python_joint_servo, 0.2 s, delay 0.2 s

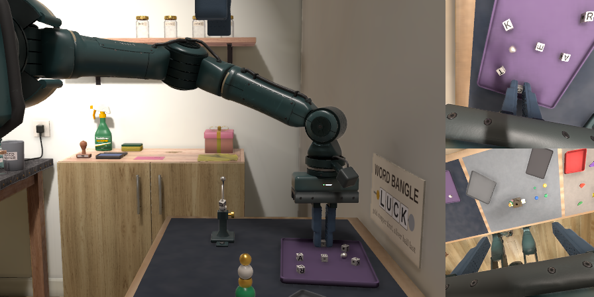R joints 131 38 -101 103 -56 97 -116, 391 -144 1059, 0 0 -100, 0 -100 0, 110. L joints 88 40 -112 67 98 -68 -62, 561 311 722, 0 1 -100, -100 -4 0, 10. Torso joints 278. Base. Camera 410 -530 1008, -3 99 -14, 100 3 0
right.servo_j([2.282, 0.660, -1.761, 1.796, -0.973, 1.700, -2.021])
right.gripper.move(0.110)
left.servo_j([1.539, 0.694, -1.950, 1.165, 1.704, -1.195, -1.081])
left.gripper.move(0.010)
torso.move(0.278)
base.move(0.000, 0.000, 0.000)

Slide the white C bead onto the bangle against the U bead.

right.servo_j([2.281, 0.661, -1.761, 1.798, -0.974, 1.698, -2.020])
left.servo_j([1.685, 0.751, -2.013, 1.350, 1.652, -1.281, -0.585])
left.gripper.move(0.007)
torso.move(0.279)
